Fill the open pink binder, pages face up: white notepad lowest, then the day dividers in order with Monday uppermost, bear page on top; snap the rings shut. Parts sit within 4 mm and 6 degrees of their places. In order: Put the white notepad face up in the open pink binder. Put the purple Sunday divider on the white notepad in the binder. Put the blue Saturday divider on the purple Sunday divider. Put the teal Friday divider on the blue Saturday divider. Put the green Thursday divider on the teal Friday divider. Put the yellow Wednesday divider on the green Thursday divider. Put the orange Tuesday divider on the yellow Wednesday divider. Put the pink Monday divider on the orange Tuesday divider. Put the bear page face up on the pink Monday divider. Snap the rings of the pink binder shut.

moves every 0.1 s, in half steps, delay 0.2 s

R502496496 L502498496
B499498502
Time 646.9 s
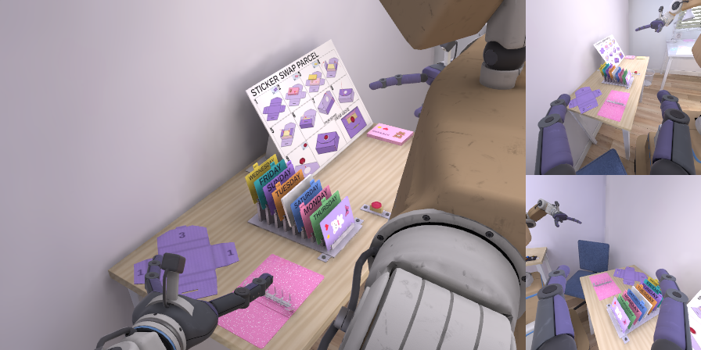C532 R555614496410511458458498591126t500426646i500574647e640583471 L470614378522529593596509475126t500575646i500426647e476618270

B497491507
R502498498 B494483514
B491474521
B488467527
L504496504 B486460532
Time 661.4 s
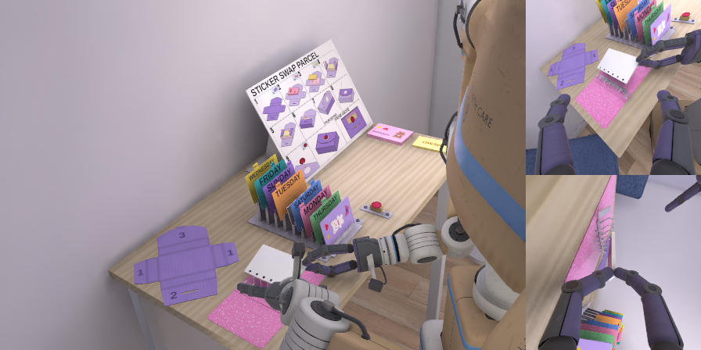C532 R505687457401513500487403478000t500492645i500508646e594643492 L490671425481560578598521507126t500575646i500426647e542631331

hold
hold
Re520500491
Re534500487
Re538498485
R502496500e534498483
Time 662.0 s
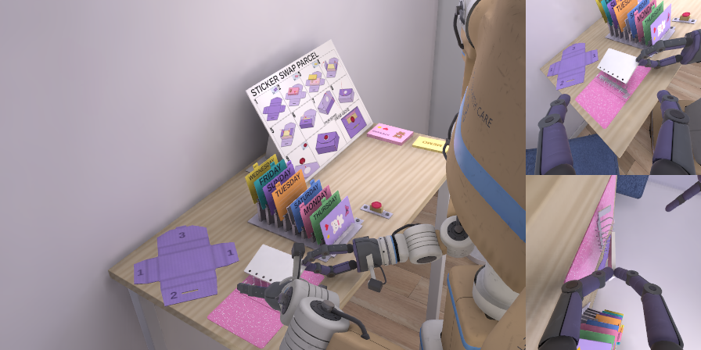C532 R505688457401513500487403478000t500492645i500508646e595643492 L490671425481560578598521507126t500575646i500426647e542631331

Re533496481
R504500498502498504500e525498479
R512504496504498508500
R514504494504496508500
R508502496506498504500
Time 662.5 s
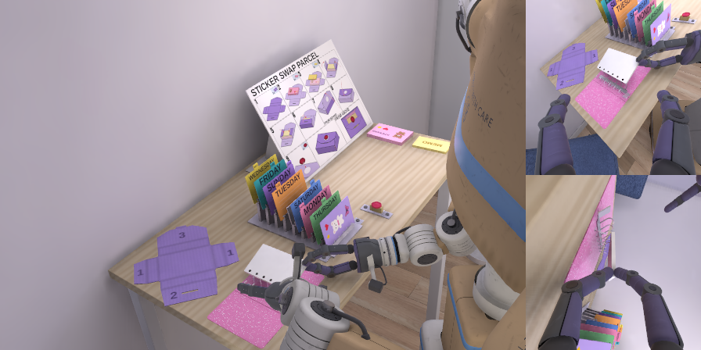C532 R505688457401512499489403477000t500492645i500508646e604643487 L490671425481560578598521507126t500575646i500426647e542631331

R502502498508500498500
R502500498508500494500
R500500498510500492500
R500502496512500492500
R500502498514500492500
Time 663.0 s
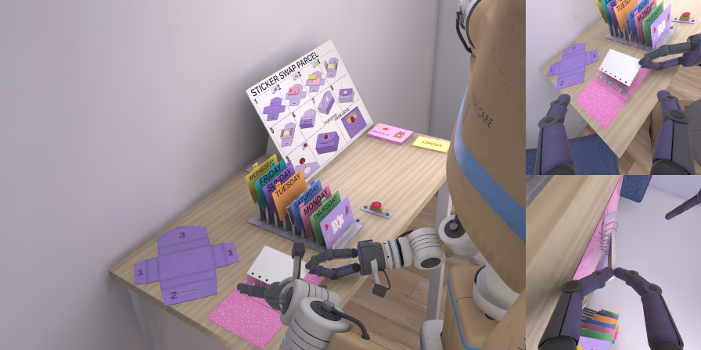C532 R506689456401512499488405471000t500492645i500508646e605643486 L490671425481560578598521507126t500575646i500426647e541631331

R500502498514500492500
R500500498510500492500
hold
hold
hold
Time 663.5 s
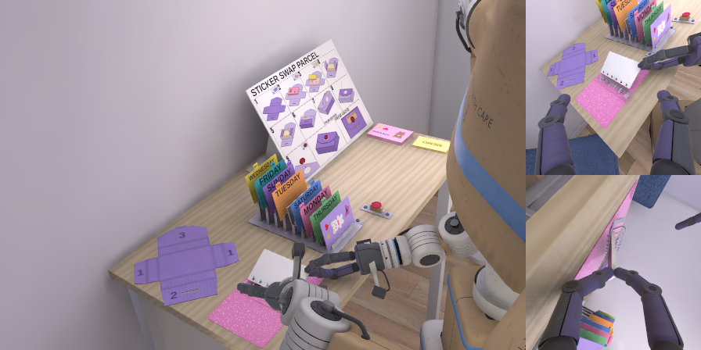C532 R506690455402520501481410461000t500492645i500508646e604643487 L490671425481560578598521507126t500575646i500426647e541631331

R500498500500500492500t500520489i500468480
R500498500499500480500t500508496i500487494
R500502500499500472500t500499500i500501500
R500506500499500466500t500497500i500503500
R500508502501500466500t500496500i500504500
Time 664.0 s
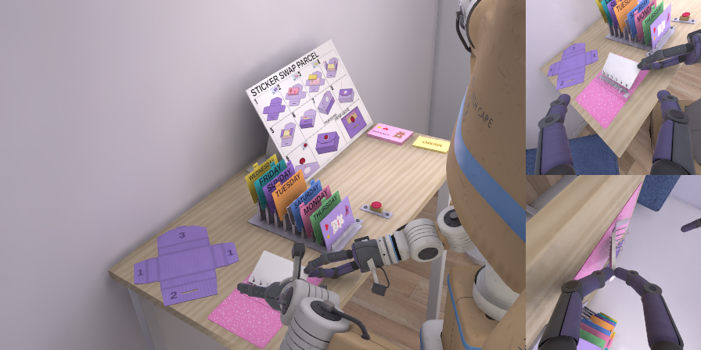C532 R506691455405530501472412461001t500492645i500509646e605643488 L490671425481560578598521507126t500575646i500426647e541631331

R504508502501500468500
R510506504499500474500
R516500506499500482500
R526492507
R534486511500498498500t500499500
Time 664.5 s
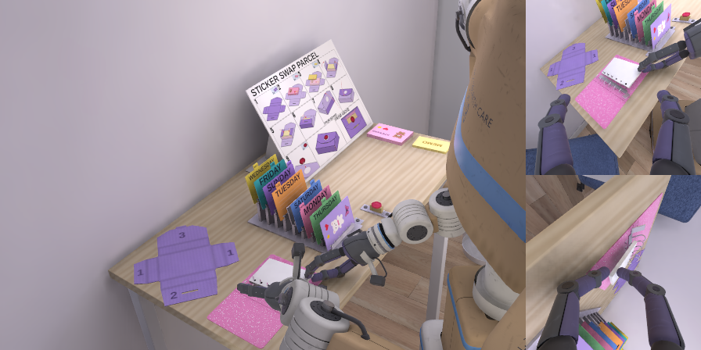C532 R507694456416555501449423461010t500487645i500513646e605643491 L490671425481560578598521507126t500575646i500426647e541631331

R532478517506490502500t500503499i500493498
R527468525512480506500t500510496i500484493
R519460531516474508500t500502500i500496499
R515454536518468507500t500506498i500490496
R511450542518466509500t500497502i500503502
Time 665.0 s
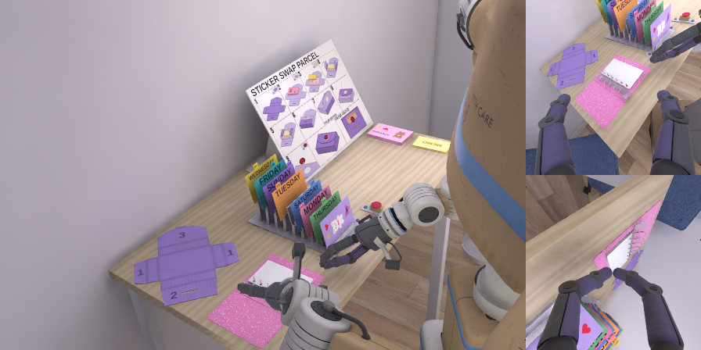C532 R514688460417555496454426452000t500491643i500505643e611641499 L490671425481560578598521507126t500575646i500426647e542631331

R507448548518466509500t500497502i500506503
R503448552518468509500e479446611
R500450556520468507500
R496452560518466507500
R494456564518466507500
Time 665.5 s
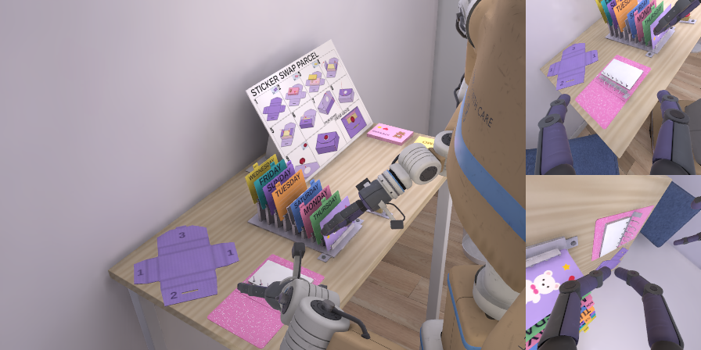C532 R516675472416551479477434428005t500488646i500510646e610630526 L490671425481560578598521507126t500575646i500426647e541631331

R490460568518466509500
R488462572520466509500
R486466574520468507500
R484470574520468507500
R482474575518466507500
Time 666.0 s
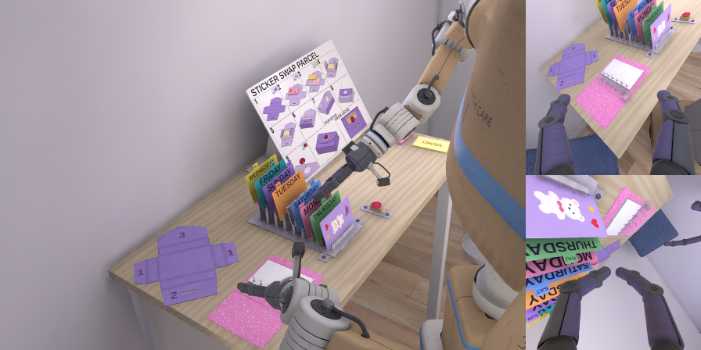C532 R513665490422550463507448415006t500488646i500511647e602606552 L490671425481560578598521507126t500575646i500426647e542631331

R480478575518466507500
R480480575520466507500
R482484571520468507500
R480484569520466509500
R480488565518466507500
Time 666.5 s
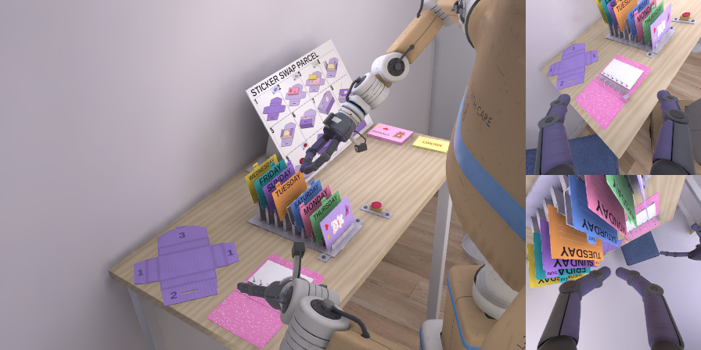C532 R508659510432553449537465414006t500488646i500511647e597586559 L490671425481560578598521507126t500575646i500426647e542631331

R480492561518468507500
R482496555520468507500
R483500546520466507500
R485504536520468507500
R489508522518472505500
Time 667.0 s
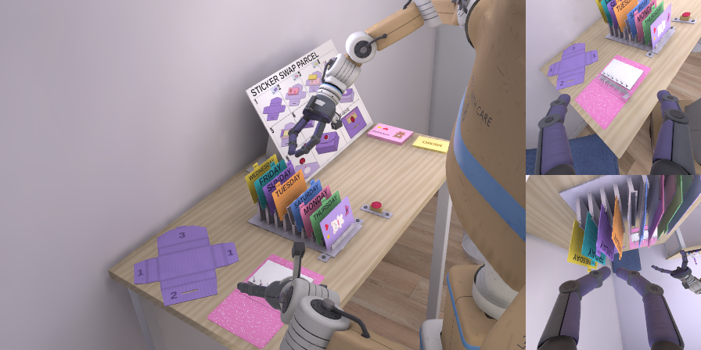C532 R502658527445558440564484425006t500488646i500511647e592587559 L490671425481560578598521507126t500575646i500426647e542631331

R490514510516474506500
R494522494518484513500
R497526480521494519500
R505522480512500514500
R508514484502502502500
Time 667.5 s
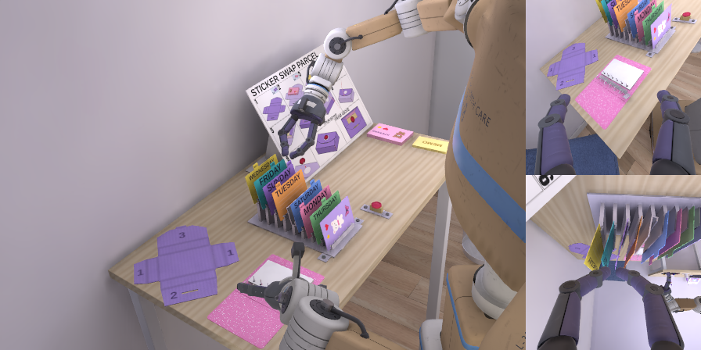C532 R499663531452563439579501439006t500488646i500511647e581592557 L490671425481560578598521507126t500575646i500426647e542631331

R508508488494502490500
R508502490490500486500
R508498492492500490500
hold
hold
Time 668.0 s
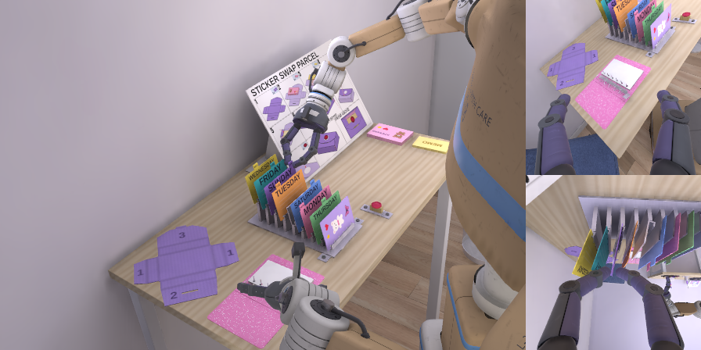C532 R500667528453563438579498439006t500488646i500511647e582594556 L490671425481560578598521507126t500575646i500426647e542631331

hold
hold
hold
R502496496
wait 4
Re496496500
Re492486504
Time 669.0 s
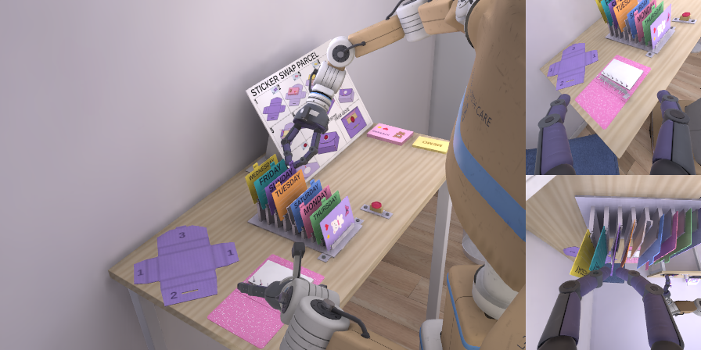C532 R501667527454563438579497439006t500488646i500511647e582594556 L490671425481560578598521507126t500575646i500426647e542631331

R504496496500500498500t500505500i500495500
R504496498498500498500
R502496498496500496500t500505500i500495500
R502496496496500496500t500503499i500496498
R502496496498500496500t500508496i500488494
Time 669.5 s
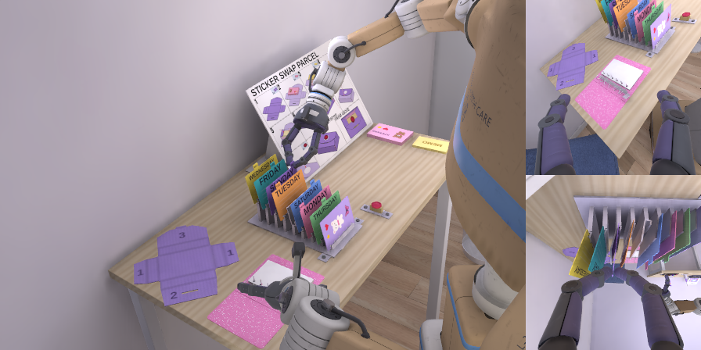C532 R501667527455563437579496439000t500491646i500508647e581592557 L490671425481560578598521507126t500575646i500426647e542631331

R504496496498500496500t500513493i500480489
R500494500496500494500t500514492i500479488
R494486504492500490500i500479489
R488468508488500488500t500513493
R484444510484502490500
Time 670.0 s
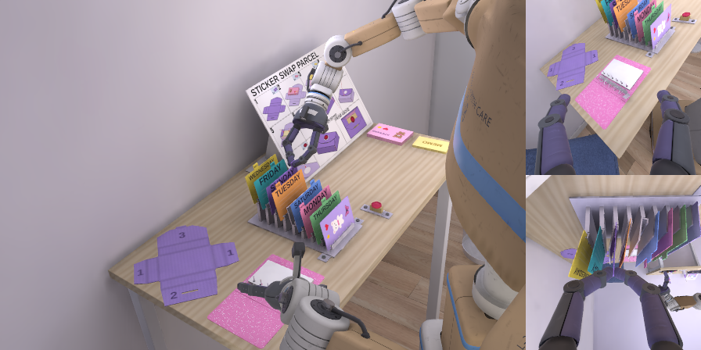C532 R501666527457563435579490439000t500494645i500506646e579592556 L490671425481560578598521507126t500575646i500426647e542631331

R482428515478504499500
R484420512472506509500
R490424504472510511500
R498440490476516505500
R503458474478522499500
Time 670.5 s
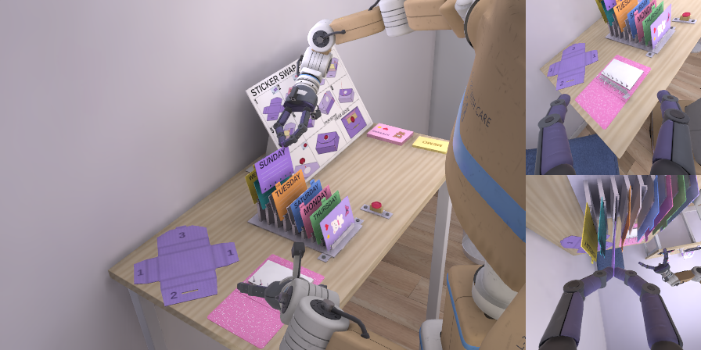C532 R496652531457551426577477440000t500494645i500506646e571589555 L490671425481560578598521507126t500575646i500426647e542631331

R509472462476526497500
R513482452476528497500e584520504
R516492442474528497500e576522498
R520500431472528497500e570534488
R522510427472530495500
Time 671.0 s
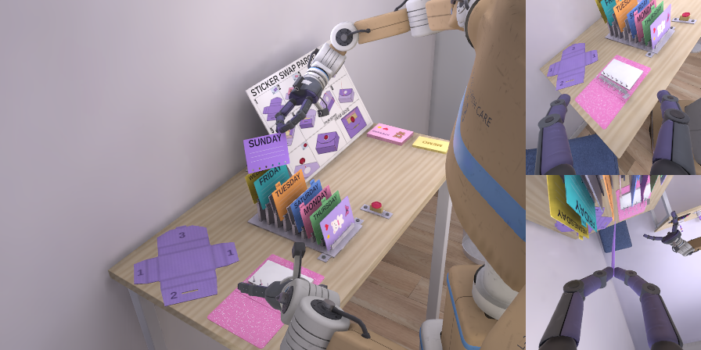C532 R496642525443536427563463432000t500494645i500506646e589593557 L490671425481560578598521507126t500575646i500426647e542631331

R524518423472530495500
R526524421474530495500
R526528421474530495500
R528536415474530495500
R526538417474528497500
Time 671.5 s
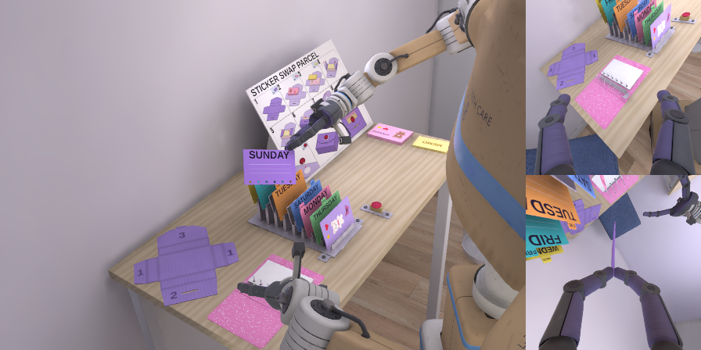C532 R501645506426523437542442430000t500494645i500506646e606604552 L490671425481560578598521507126t500575646i500426647e542631331

R524542417474528495500
R522548417474528495500
R518550421476528495500
R514554426476528495500
R510556430474528495500
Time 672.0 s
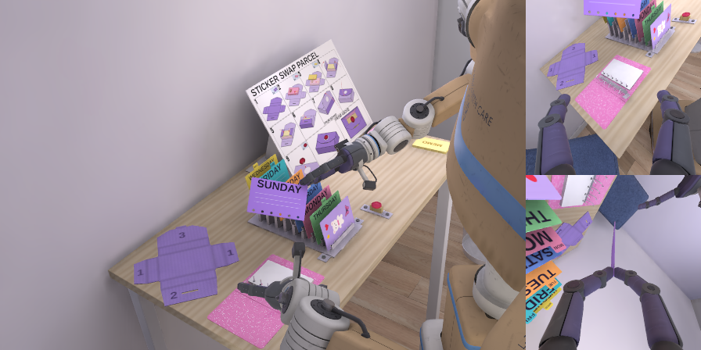C532 R507656485411513455520424438000t500494645i500506646e619624530 L490671425481560578598521507126t500575646i500426647e542631331

R506562434474528493500
R502564444474528493500
R497564452474530495500
R493560460474530495500
R493554466476528493500
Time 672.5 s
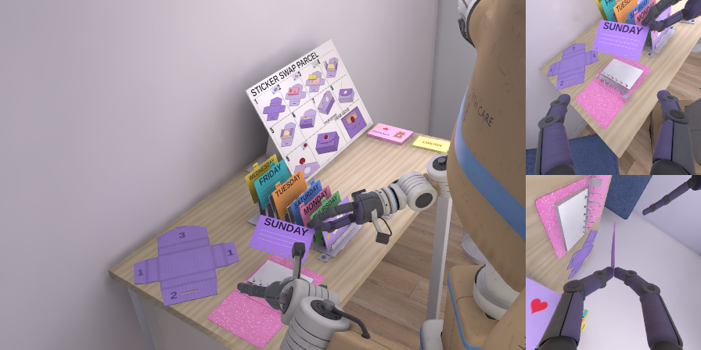C532 R508673468403510477501410455000t500494645i500506646e623636500 L490671425481560578598521507126t500575646i500426647e542631331

R493544476478526493500
R495534482482520495500
R498516492490510496500
hold
hold
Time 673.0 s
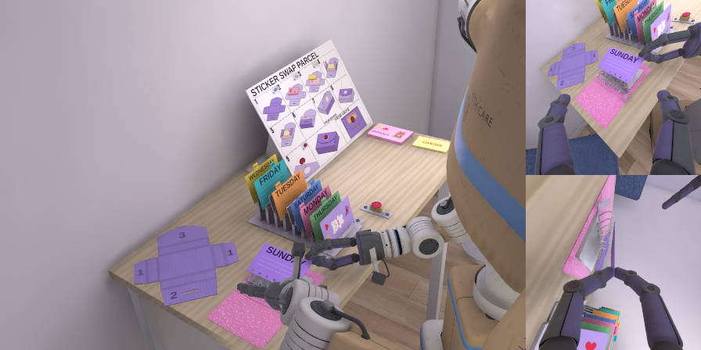C532 R506686460401512499488403477000t500494645i500506646e616639477 L490671425481560578598521507126t500575646i500426647e542631331

hold
hold
hold
R502496502
hold
R502498502
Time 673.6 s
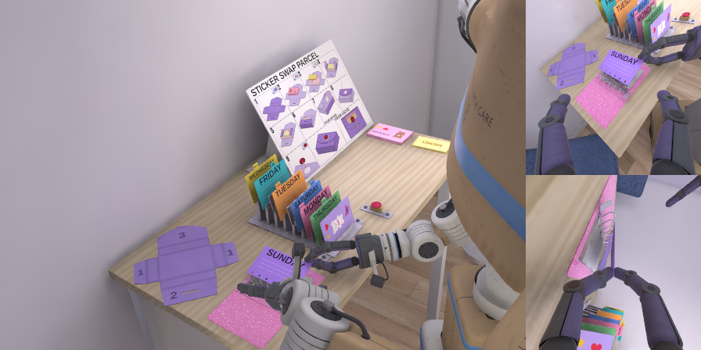C532 R506687460401513500487403478000t500494645i500506646e616639476 L490671425481560578598521507126t500575646i500426647e542631331

hold
hold
R504506500502500502500
R504512500502498502500
R504510500504498500500
R502504500508498496500
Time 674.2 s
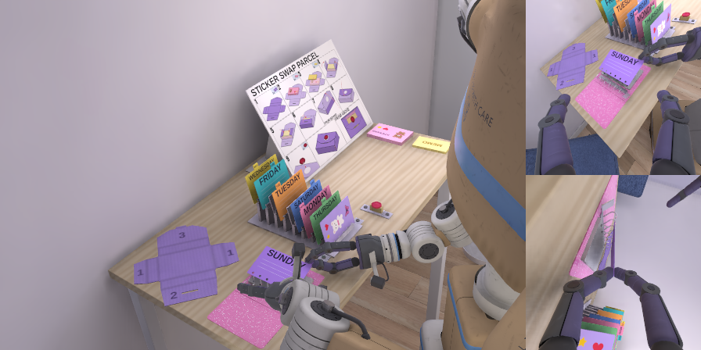C532 R506689460401513500488403478000t500494645i500506646e615639476 L490671425481560578598521507126t500575646i500426647e542631331

R500500498512500492500
R500500498512500490500
R500502498510500492500
R500502498508500494500
R500498498506500496500
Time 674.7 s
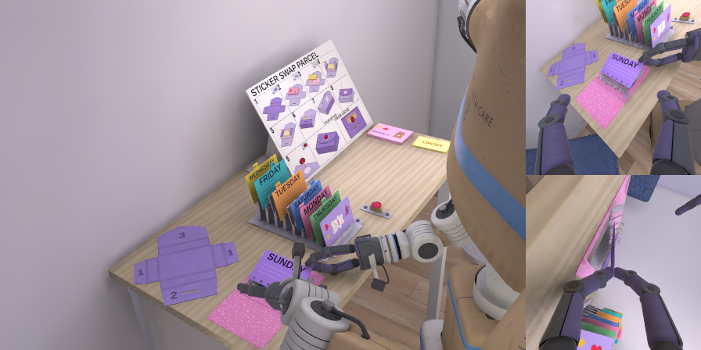C532 R506690459402518500482406470000t500494645i500506646e615639476 L490671425481560578598521507126t500575646i500426647e542631331

hold
hold
hold
R502496500500500498500t500507497i500489495
R500496500500500494500t500501500i500499500
R500496500499500482500t500498500i500502500
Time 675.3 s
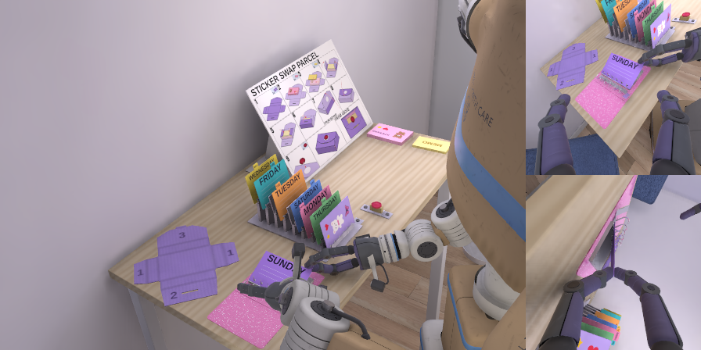C532 R506691459402521501480408466000t500494645i500506646e615639476 L490671425481560578598521507126t500575646i500426647e542631331

R502498502499500472500t500497500i500503500
R508500504499502468500
R514500506499502468500
R522488507499500472500
R528474511501498480500t500499500i500501500
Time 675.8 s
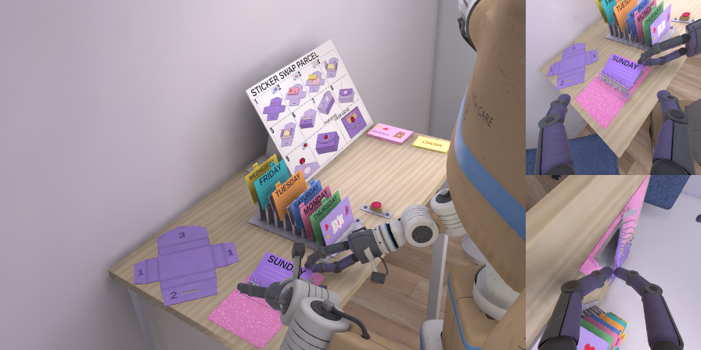C532 R507691459409541501461414467002t500491646i500509646e618638475 L490671425481560578598521507126t500575646i500426647e542631331

R528468517506490490500t500498500
R525464525508482500500i500502500
R521460533512474506500
R519456537516468508500
R515456542516466510500
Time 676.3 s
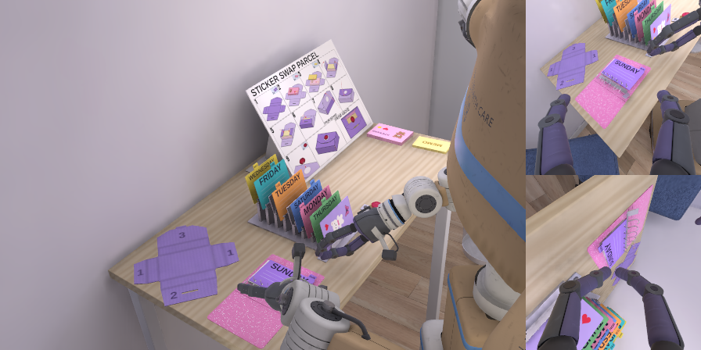C532 R513684464415552495454421459005t500489646i500511646e626636480 L490671425481560578598521507126t500575646i500426647e542631331

R513456546516464510500
R509458552516464510500
R508460554516466508500
R506462556516466508500
R502464558516464508500
